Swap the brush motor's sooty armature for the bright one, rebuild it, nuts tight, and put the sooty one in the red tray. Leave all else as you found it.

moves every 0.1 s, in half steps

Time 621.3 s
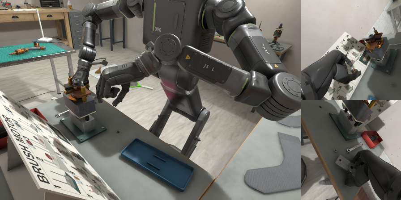C531 R425621446500600500475500403017t517524607i517569608m506543574r490540566l479539560e421535539 L473570364470595494594531517015t515474624i515432625m507456574r490460566l479461560e583551347

Rt500499499i501498498m500500497r500500497l500500498
Rt500503498i501497497l501500497
Rm500500497r500500497
Rt501507498i501494498m500500497r500500497l501500497
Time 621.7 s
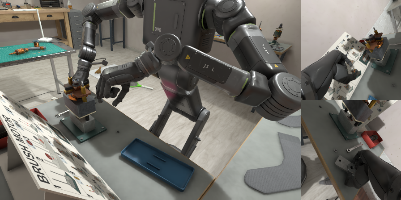C531 R425621446500600500475500403017t517524606i517569607m506543571r490540563l479539557e421535539 L473570364470595494594531517015t515474624i515432625m507456574r490460566l479461560e583551347

Rm500500497r500500497
Rm500500497r500500497l500500498
Rm500500497r500500497l500500498
Rm500500497l500500498
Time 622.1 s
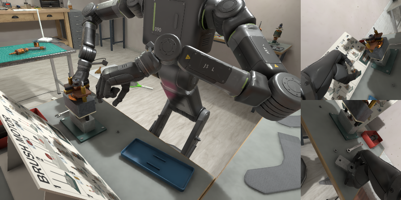C531 R425621446500600500475500403017t517524606i517569607m506543568r490540560l479539554e421535539 L473570364470595494594531517015t515474624i515432625m507456574r490460566l479461560e583551347

R502496500
R502484500m500500497r500501498l500501498
R500468500
R500442500500502500500
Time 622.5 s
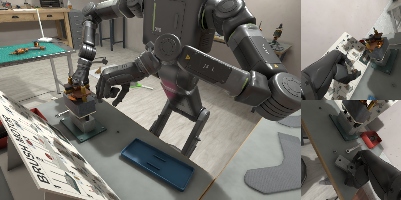C531 R425618446500600500475500403017t517524606i517569607m506544564r490540557l479540552e421534539 L473570364470595494594531517015t515474624i515432625m507456574r490460566l479461560e583551347

R500418500m500501499r499501499l500501499
R498394502502504500500
R498380502502504500500
R500374502500506500500m500501499r500502499l500501500
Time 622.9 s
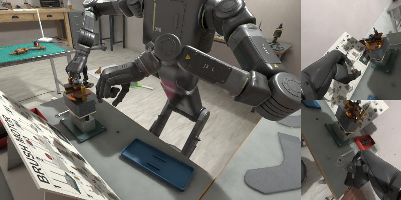C531 R424599447500600500472500404017t517524606i517569607m506544563r490541557l478541551e422525544 L473570364470595494594531517015t515474624i515432625m507456574r490460566l479461560e583551347

R500374502500506500500
R498372502
R499374496500506500500
R508386474500512500500
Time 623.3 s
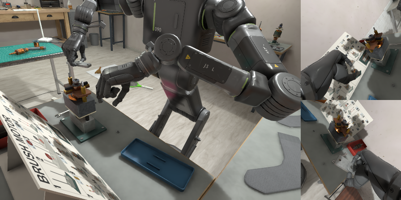C531 R424575447500600500469500405018t517524606i517569607m506545562r490543556l478542551e425518548 L473570364470595494594531517015t515474624i515432625m507456574r490460566l479461560e583551347

R516404447500518498500e458522438
R525438413502524498500e431544381
R529468390502530500500e424554338
R535488377500534500500e434554316
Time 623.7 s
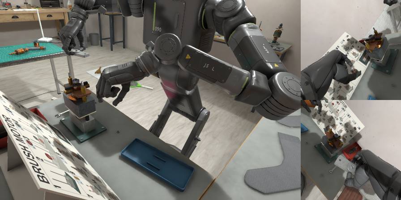C531 R428562433500600500455501411018t517524606i517569607m506545562r490543556l478542551e414525529 L473570364470595494594531517015t515474624i515432625m507456574r490460566l479461560e583551347

R537492377500534500500e456544313
R537496379500532502500e478532313
R538496381500530502500e498518320
R536502385498524502500
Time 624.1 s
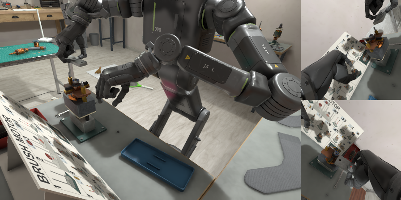C531 R435561409500600501436501423018t517524606i517569607m506545562r490543556l478542551e408531493 L473571363470595494594531517015t515474624i515432625m507456574r490460566l479461560e583551347

R534506393498518500500 L502498502
R524520423500510500500
R512530460
R504526489
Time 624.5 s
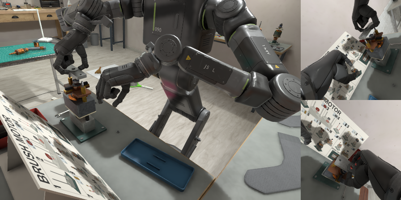C531 R439565392500600501430501429018t517524606i517569607m506545562r490543556l478542551e412534474 L473571363470595494594531517015t515474624i515432625m507456574r490460566l479461560e583551347

R500512502498500500500
hold
hold
hold
hold
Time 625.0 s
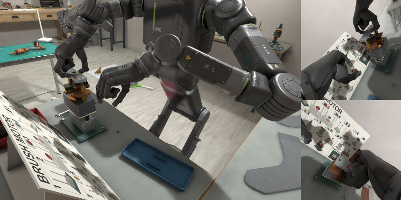C531 R439567392500600500430500429018t517524606i517569607m506545562r490543556l478542551e413535474 L473571363470595494594531517015t515474624i515432625m507456574r490460566l479461560e583551347

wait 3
R501496504
hold
R501496504
hold
hold
R503496506
R503496508
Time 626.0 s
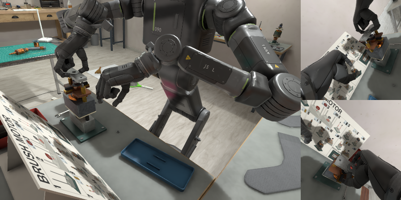C531 R439566393500600500430500429018t517524606i517569607m506545562r490543556l478542551e413535474 L473571363470595494594531517015t515474624i515432625m507456574r490460566l479461560e583551347

R503496508500498500500
R501496504
hold
hold
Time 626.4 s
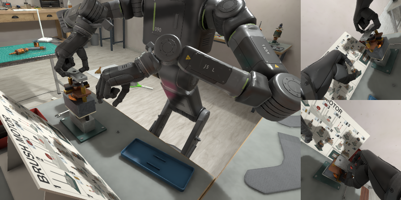C531 R439566393500600501430501428018t517524606i517569607m506545562r490543556l478542551e412535475 L473571363470595494594531517015t515474624i515432625m507456574r490460566l479461560e583551347

hold
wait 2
R502502502502500498500
R502504502
R500506502
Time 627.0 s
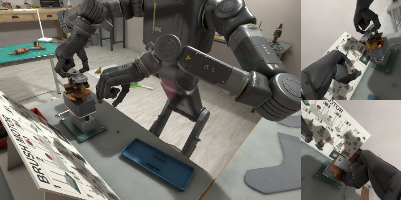C531 R440567393501600501431502428018t517524606i517569607m506545562r490543556l478542551e412535474 L473571363470595494594531517015t515474624i515432625m507456574r490460566l479461560e583551347

R500506502
R500506502
R500506502
hold
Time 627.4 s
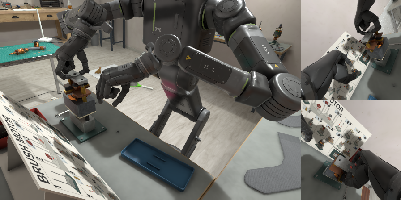C531 R440568393501600501431502428018t517524606i517569607m506545562r490543556l478542551e413536475 L473571363470595494594531517015t515474624i515432625m507456574r490460566l479461560e583551347

hold
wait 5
R503502504
R503508504
R503512504
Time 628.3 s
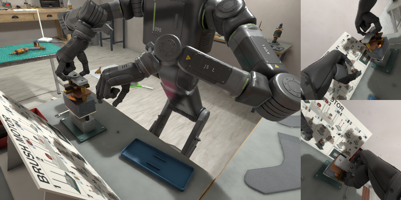C531 R440570393501600501430502428018t518524606i517569607m506545562r490543556l478542551e413537475 L473571363470595494594531517015t515474624i515432625m507456574r490460566l479461560e583551347

R502508502
R502504502
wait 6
R500502502
R500504502
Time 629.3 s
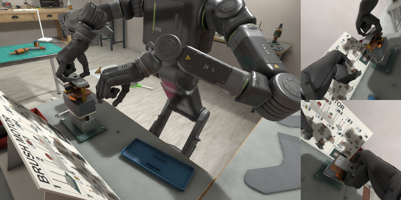C531 R440571393501600501431502428018t517524606i517569607m506545562r490543556l478542551e413538475 L473571363470595494594531517015t515474624i515432625m507456574r490460566l479461560e583551347

R500506502
R500508502
R500508502
hold
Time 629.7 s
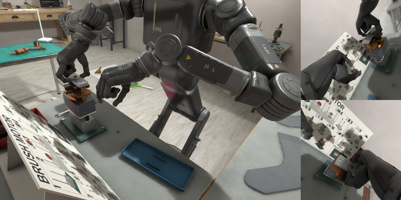C531 R440571393501600501431501428018t517524606i517569607m506545562r490543556l478542551e413538475 L473570363470595494594531517015t515474624i515432625m507456574r490460566l479461560e583551347

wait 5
R500502502
R500498502
R500494502
R500492502
R500492502
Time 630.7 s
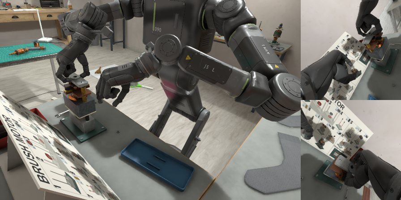C531 R440571393501600502431502428018t518524606i517569607m506545562r490543556l478542551e413538475 L473571363470595494594531517015t515474624i515432625m507456574r490460566l479461560e583551347

hold
hold
hold
Rt500503499i500496499
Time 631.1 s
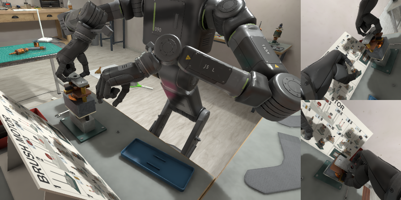C531 R440570393501600501431502428018t518524606i517569607m506545562r490543556l478542551e413538475 L473571363470595494594531517015t515474624i515432625m507456574r490460566l479461560e583551347

Rt500500499i500499500
Rt500499500i500501500
Rt500498500i500502500
Rt500497500i500502499
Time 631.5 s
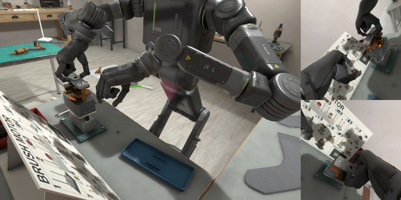C531 R440570393501600501430502428020t517523606i517571608m506545562r490543556l478542551e413537475 L473571363470595494594531517015t515474624i515432625m507456574r490460566l479461560e583551347

Rt500497500i500503500m500500501
Rt498494501i499506500m500499505r500499502l500500503
Rt499495501m500499506r500498506l501498505
Ri499504500m500500506r500499504l500499503
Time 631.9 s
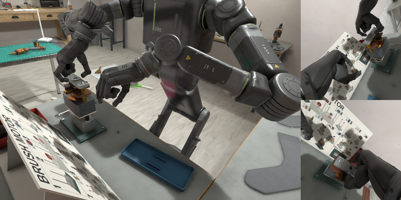C531 R440570393501600501431502428029t516517607i516577607m506544567r490541560l478541555e413537475 L473571363470595494594531517015t515474624i515432625m507456574r490460566l479461560e583551347

Rm500500506r500497504l501498505
Rm500500505r500498504
Rt499500500m500499504
Rl500500502
Rr500501502
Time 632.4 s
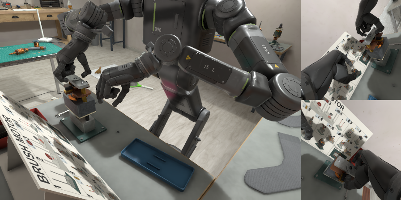C531 R440570393501600501431502428029t516516607i516578607m506544574r490539564l479539559e413537475 L473571363470595494594531517015t515474624i515432625m507456574r490460566l479461560e583551347

R501490504
R501478504
R500466502
R502462502e496476490
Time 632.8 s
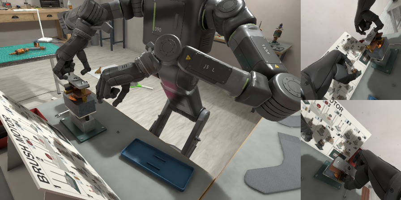C531 R440567393501600501430502428029t516516607i516578607m506543574r490540566l478539560e413536475 L473571363470595494594531517015t515474624i515432625m507456574r490460566l479461560e583551347

R502468502
hold
hold
hold
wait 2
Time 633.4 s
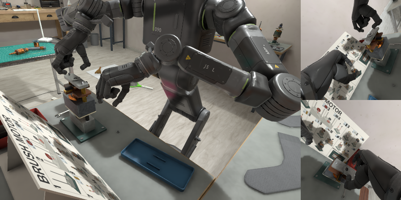C531 R440563393501600501431502428029t516516607i516578607m506543574r490540566l478539560e412533474 L473571363470595494594531517015t515474624i515432625m507456574r490460566l479461560e583552347

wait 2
R499476504500498500500t500502499i500499500
R493456509500490500500t501505499i501497499m500500499r500500499l501500499
R477452524500468500500t500502500i500499500m500500501r500500501l501500500
R464468542500446500500t500503500i500498500m500500499r500500499l501500499
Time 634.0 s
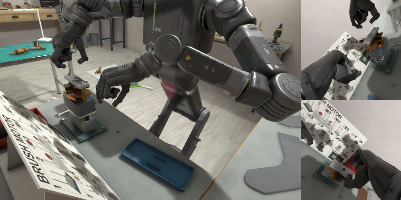C531 R438558394501600502437502423025t516520606i517576607m506543573r490540565l479539559e411531477 L473571363470595494594531517015t515474624i515432625m507456574r490460566l479461560e583551347

R463484559498430500500t500499500i500500501m500500501r500500501l500500501
R473494569498424500500
R496506578498420500500
R517514584498420500500
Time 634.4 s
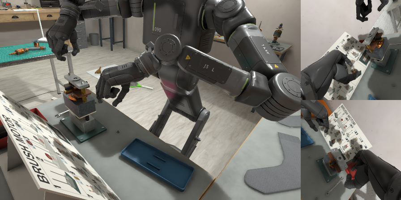C531 R433556405500600502474501403026t516519606i516576608m506543574r490540566l479539560e408530500 L473570363470595494594531517015t515474624i515432625m507456574r490460566l479461560e583551347

R533520590498418500500
R535522592500418500500e518490598
R534524590500416498500e519488584
R532530584500416498500
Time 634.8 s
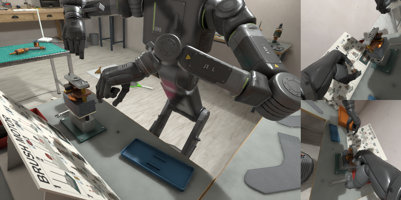C531 R439561424499600500535500406026t516519606i517576608m506543574r490540566l479539560e411529520 L473570363470595494594531517015t515474624i515432625m507456574r490460566l479461560e583551347

R525552567500416500500
R518574548502416500500
R510598525502418500500
R506614509502420500500
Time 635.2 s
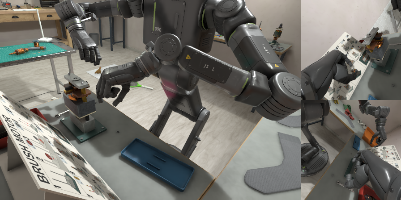C531 R442571434500600500575500434026t516519606i517576608m506543574r490540566l479539560e413533522 L473570364470595494594531517015t515474624i515432625m507456574r490460566l479461560e583551347

R502624502500432500500
R502626500500446500500
R500624500500466502500e507544468
R500614502500484502500e511540480
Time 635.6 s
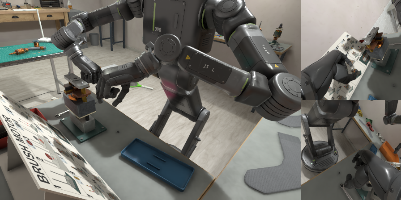C531 R443598435500600500596500473026t516519606i517576608m506543574r490540566l479539560e414544514 L473571363470595494594531517015t515474624i515432625m507456574r490460566l479461560e583551347

R500592502e511532490
R502568502
R502534500
R502512500
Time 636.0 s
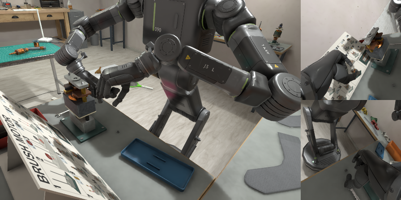C531 R443613435500600500597500475026t516519606i517576608m506543574r490540566l479539560e416549512 L473571363470595494594531517015t515474624i515432625m507456574r490460566l479461560e583552347

hold
hold
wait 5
R502498498
hold
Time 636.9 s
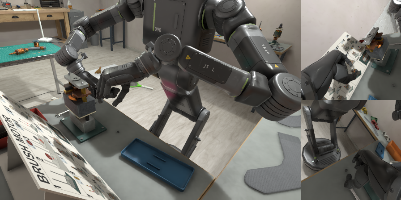C531 R443613434500600500597500474026t516519606i517576608m506543574r490540566l479539560e416549512 L473570363470595494594531517015t515474624i515432625m507456574r490460566l479461560e583551347

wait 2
Rt500502500i500497500
Rt501508500i501492500
Rt501504500i500499499l500500499
Rt500503499i500498499m500500498r500500498l500500498
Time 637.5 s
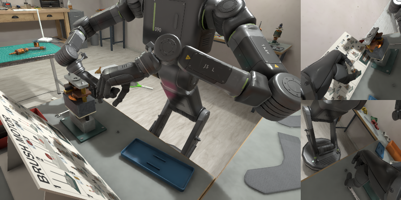C531 R443613434500600500597500474018t517524606i517571608m506543574r490540566l479539560e416549512 L473571363470595494594531517015t515474624i515432625m507456574r490460566l479461560e583551347

Rt500499500i500496500m500501500r500501500l500500499
Rt500505500i500496500m500500501r500500501
Rt501502501i501496501m500500501r500500501l500500501
Rt500503500i500497500
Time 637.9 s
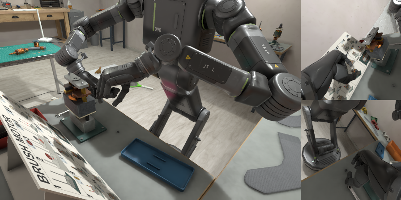C531 R443613434500600500597500474015t517526606i517568607m506544574r490540566l478539559e416549512 L473571363470595494594531517015t515474624i515432625m507456574r490460566l479461560e583551347

Rt500502500
Rt500501500i500499500
Rt500500499i500497499m500500499r500500499l501500499
Rt501500500i500499500m501500500r499500500l501500500
Rt500501500i500498500m501500500r500500499
Rt500504499i500497499m500500499r500500498l500500499
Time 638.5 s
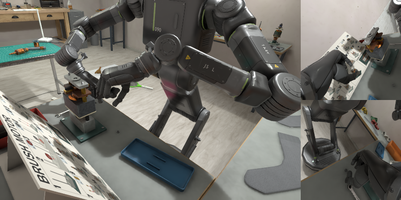C531 R443613434500600500597500474011t518528606i518565608m507543574r490540566l479539559e416549512 L473571363470595494594531517015t515474624i515432625m507456574r490460566l479461560e583551347

Rt500501500i500501500m499500500r501500500l500500501
Ri500501500r500500501
Rm500500501l500500501
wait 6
R500510502
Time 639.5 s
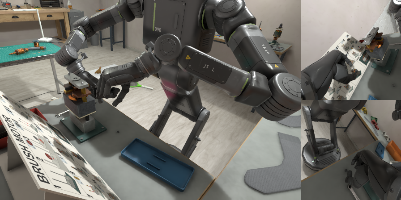C531 R443613434500600500597500474010t518529606i518565607m506543574r490540566l479539560e416549512 L473571363470595494594531517015t515474624i515432625m507456574r490460566l479461560e583551347

R500522502
R500532502
R500530502
R500524502
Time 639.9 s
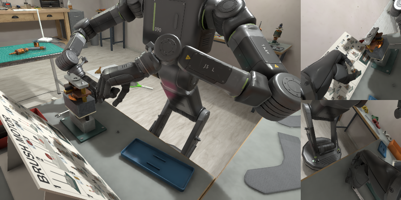C531 R442619435500600500597500474010t517529606i518565607m506543574r490540566l479539560e417552511 L473571363470595494594531517015t515474624i515432625m507456574r490460566l479461560e583551347

R500516500
R500508500
hold
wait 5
Rt500505500i500495500
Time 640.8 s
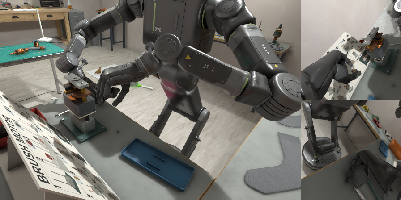C531 R442621435500600500597500474010t518529606i518565607m506543574r490540566l479539560e417552511 L473571363470595494594531517015t515474624i515432625m507456574r490460566l479461560e583551347

hold
hold
Rt500502500i501495500
hold
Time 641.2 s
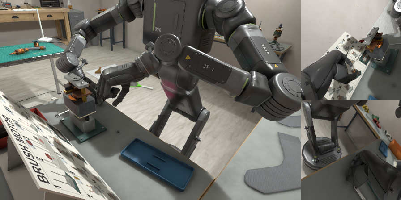C531 R442621435500600500597500474002t518534606i518560608m506543574r490540566l479539560e417552511 L473571363470595494594531517015t515474624i515432625m507456574r490460566l479461560e583551347

Rt500501500i501495500
Rt500502500i500495500
Rt500498500i499500500
Rt500501498i500499498m500500499r500500499l500500499
